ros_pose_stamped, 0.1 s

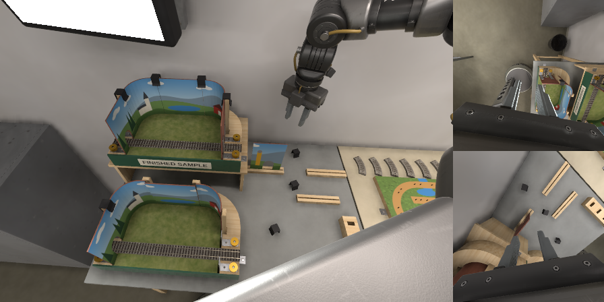R 516 -397 297, 0 1 -100, -89 -45 0, 38. L 330 400 498, 0 0 -100, 82 -57 1, 31. Base. Head -20 52. Camera 120 -26 769, 58 -21 -79, -34 -94 0
right_pose: {position: {x: 0.5164, y: -0.3971, z: 0.2973}, orientation: {x: -0.852, y: 0.523, z: 0.003, w: 0.002}}
right_gripper: {position: 0.0377}
left_pose: {position: {x: 0.3299, y: 0.4001, z: 0.4985}, orientation: {x: 0.887, y: 0.461, z: 0.000, w: 0.003}}
left_gripper: {position: 0.0314}
base: {forward: 0.0000, left: 0.0000, turn_left: 0.000}
head: {pan: -0.349, tilt: 0.907}

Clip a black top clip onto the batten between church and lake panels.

right_pose: {position: {x: 0.5379, y: -0.4510, z: 0.2930}, orientation: {x: -0.777, y: 0.629, z: 0.000, w: 0.001}}
left_pose: {position: {x: 0.3301, y: 0.4008, z: 0.4980}, orientation: {x: 0.887, y: 0.461, z: 0.000, w: 0.003}}
